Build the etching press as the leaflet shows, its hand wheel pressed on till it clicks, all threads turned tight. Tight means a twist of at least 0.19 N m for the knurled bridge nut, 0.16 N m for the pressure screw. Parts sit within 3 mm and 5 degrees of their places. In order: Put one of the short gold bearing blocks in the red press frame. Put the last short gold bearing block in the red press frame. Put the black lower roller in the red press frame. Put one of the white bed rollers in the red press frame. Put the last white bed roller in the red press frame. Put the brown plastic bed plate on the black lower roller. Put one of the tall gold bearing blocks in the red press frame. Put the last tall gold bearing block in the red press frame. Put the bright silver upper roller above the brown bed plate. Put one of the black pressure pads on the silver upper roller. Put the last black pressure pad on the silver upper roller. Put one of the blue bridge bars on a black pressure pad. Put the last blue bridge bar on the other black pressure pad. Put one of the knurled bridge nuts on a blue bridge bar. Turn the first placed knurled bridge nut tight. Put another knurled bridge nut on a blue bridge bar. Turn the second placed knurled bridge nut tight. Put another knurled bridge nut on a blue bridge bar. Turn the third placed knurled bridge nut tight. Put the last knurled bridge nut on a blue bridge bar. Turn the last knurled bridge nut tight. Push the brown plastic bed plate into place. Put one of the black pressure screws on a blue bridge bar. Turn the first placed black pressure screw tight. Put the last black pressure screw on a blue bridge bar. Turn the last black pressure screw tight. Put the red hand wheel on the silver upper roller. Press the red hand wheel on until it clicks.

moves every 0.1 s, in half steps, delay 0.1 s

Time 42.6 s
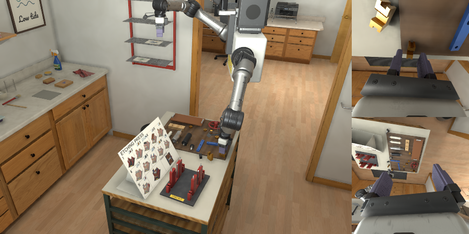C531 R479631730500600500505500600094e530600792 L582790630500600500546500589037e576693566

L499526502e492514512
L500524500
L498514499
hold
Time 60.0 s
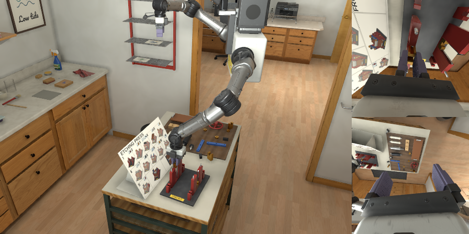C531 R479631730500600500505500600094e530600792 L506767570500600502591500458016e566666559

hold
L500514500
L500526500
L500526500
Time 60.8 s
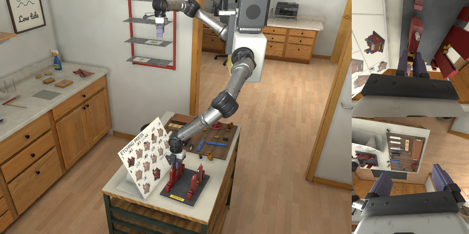C531 R479631730500600500505500600094e530600792 L506773570500600501591500458016e564670561

L500516500
L500534500
L499550502
L499554502
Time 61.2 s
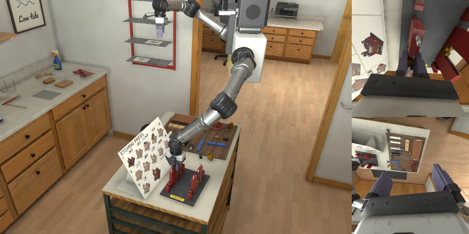C531 R479631730500600500505500600094e530600792 L506778570500600502591500458016e562672562

L499546502
L499532502
L499516502
hold
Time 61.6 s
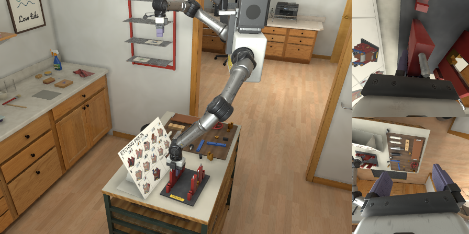C531 R479631730500600500505500600094e530600792 L506787570500600501591500458016e559678566

hold
hold
hold
L499500502502500501510
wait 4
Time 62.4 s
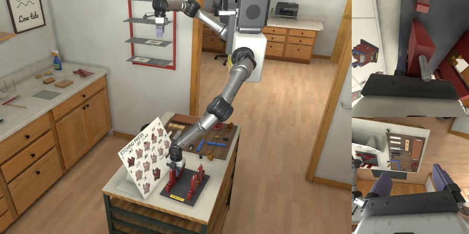C531 R479631730500600500505500600094e530600792 L506787570500600502591501458024e559679566

hold
hold
hold
L501480498
L500456500e510466483
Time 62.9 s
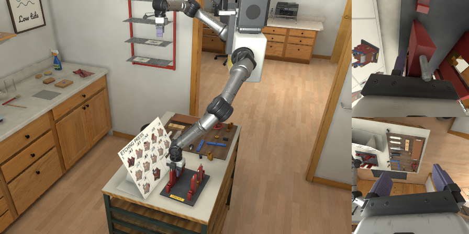C531 R479631731500600500505500600094e530600792 L506787570500600502591501458026e559679566

L499426497e516448474
L504412506500500500534
L524430534
L542462568501498498500
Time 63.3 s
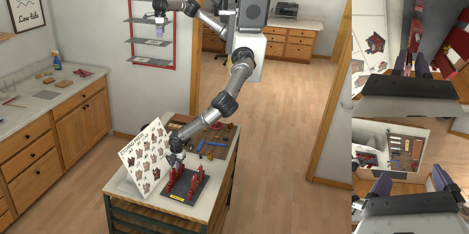C531 R478631730500600500505500600094e530600792 L507771571499600502591501458026e563669561

L552492591
L553508595500498500500
L552516597500496500500
L549516600
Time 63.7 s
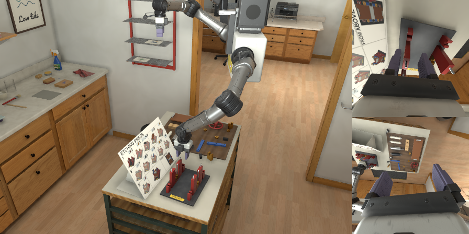C531 R479631730500600500505500600094e530600792 L518770590500600501591501459047e568666559

L545516601501498498500
L538518603501498498500e469532523
L531518604500498500500e460534528
L524516606500498500500
